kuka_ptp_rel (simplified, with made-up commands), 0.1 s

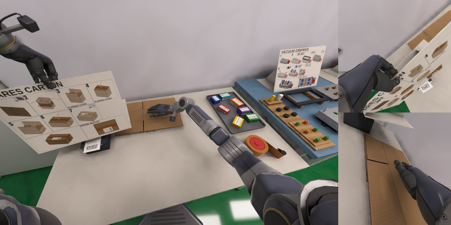R joints 10 52 -50 50 70 -53 -47, 623 20 793, 8 15 -99, 46 87 17, 30, tips 56 104 74, 27 144 97, 4 153 102, -18 145 98, -40 122 85. L joints 59 100 -55 68 80 -106 14, 508 404 1152, -28 -3 -96, -95 -11 28, 0, tips 16 -40 124, 22 -53 126, 5 -51 123, -13 -48 121, -28 -50 109. Torso joints 544. Base. Head -3 47. Camera 114 -2 1405, 68 -4 -73, -5 -100 0

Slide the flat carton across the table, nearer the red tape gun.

R: PTP_REL {A1 -1.12, A2 -0.50, A3 0.72, A4 -2.61, A5 0.99, A6 1.36, A7 -2.56}
R: GRIP(29.9)
L: GRIP(0.4)
